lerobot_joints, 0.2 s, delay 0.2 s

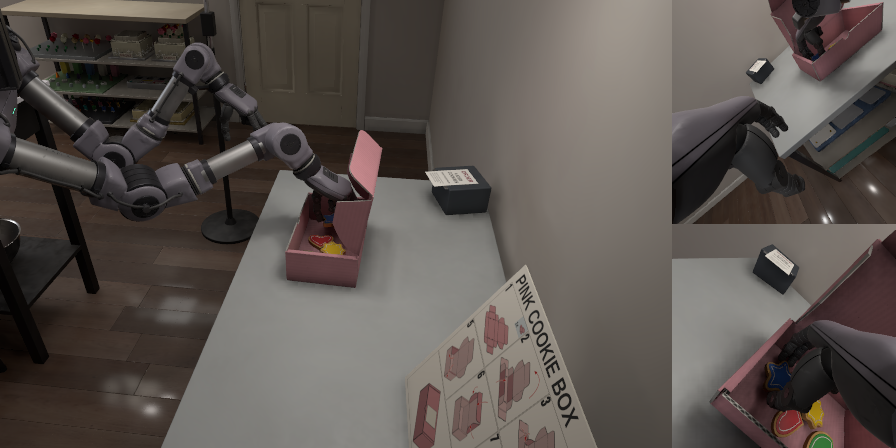R joints 45 -14 61 -26 -73 26, 704 -175 846, 0 0 -100, 95 -32 0, 47, tips 14 15 125, 23 77 125, 5 77 125, -12 42 58, -27 39 53. L joints 34 -14 107 5 -108 -26, 563 144 925, 0 0 -100, -84 55 0, 70, tips 15 -4 124, 24 -89 125, 5 -89 125, -11 -40 66, -27 -38 59. Torso joints 438. Base. Camera 345 -1122 1506, 30 77 -56, 94 -35 2
{"right_j1.pos": 44.8, "right_j2.pos": -14.2, "right_j3.pos": 61.2, "right_j4.pos": -26.4, "right_j5.pos": -73.2, "right_j6.pos": 25.9, "right_grip.pos": 49, "right_thumb_x.pos": 14.4, "right_thumb_y.pos": 15.0, "right_thumb_z.pos": 125.0, "right_index_x.pos": 23.2, "right_index_y.pos": 76.9, "right_index_z.pos": 125.2, "right_middle_x.pos": 5.0, "right_middle_y.pos": 77.3, "right_middle_z.pos": 124.9, "right_ring_x.pos": -11.6, "right_ring_y.pos": 42.0, "right_ring_z.pos": 58.4, "right_little_x.pos": -27.4, "right_little_y.pos": 38.8, "right_little_z.pos": 53.3, "left_j1.pos": 33.6, "left_j2.pos": -14.1, "left_j3.pos": 106.9, "left_j4.pos": 5.3, "left_j5.pos": -108.0, "left_j6.pos": -25.7, "left_grip.pos": 73, "left_thumb_x.pos": 14.7, "left_thumb_y.pos": -4.3, "left_thumb_z.pos": 124.3, "left_index_x.pos": 24.4, "left_index_y.pos": -89.1, "left_index_z.pos": 125.0, "left_middle_x.pos": 5.0, "left_middle_y.pos": -89.4, "left_middle_z.pos": 125.2, "left_ring_x.pos": -11.3, "left_ring_y.pos": -40.0, "left_ring_z.pos": 66.0, "left_little_x.pos": -27.1, "left_little_y.pos": -37.6, "left_little_z.pos": 59.3, "t1.pos": 437.9, "forward.pos": 0.0, "left.pos": 0.0, "turn_left.pos": 0.0}

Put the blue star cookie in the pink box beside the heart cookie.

{"right_j1.pos": 43.4, "right_j2.pos": -13.8, "right_j3.pos": 58.3, "right_j4.pos": -26.7, "right_j5.pos": -69.1, "right_j6.pos": 27.6, "right_grip.pos": 34, "right_thumb_x.pos": 14.9, "right_thumb_y.pos": 18.5, "right_thumb_z.pos": 124.5, "right_index_x.pos": 23.2, "right_index_y.pos": 75.4, "right_index_z.pos": 125.2, "right_middle_x.pos": 5.0, "right_middle_y.pos": 75.3, "right_middle_z.pos": 124.9, "right_ring_x.pos": -11.6, "right_ring_y.pos": 42.1, "right_ring_z.pos": 58.4, "right_little_x.pos": -27.2, "right_little_y.pos": 38.9, "right_little_z.pos": 53.2, "left_j1.pos": 33.6, "left_j2.pos": -14.1, "left_j3.pos": 106.9, "left_j4.pos": 5.4, "left_j5.pos": -108.0, "left_j6.pos": -25.7, "left_grip.pos": 72, "left_thumb_x.pos": 14.9, "left_thumb_y.pos": -4.5, "left_thumb_z.pos": 124.0, "left_index_x.pos": 24.2, "left_index_y.pos": -89.2, "left_index_z.pos": 125.0, "left_middle_x.pos": 5.0, "left_middle_y.pos": -89.4, "left_middle_z.pos": 125.2, "left_ring_x.pos": -11.5, "left_ring_y.pos": -40.0, "left_ring_z.pos": 66.1, "left_little_x.pos": -27.3, "left_little_y.pos": -37.6, "left_little_z.pos": 59.4, "t1.pos": 437.9, "forward.pos": 0.1, "left.pos": -0.2, "turn_left.pos": 0.0}
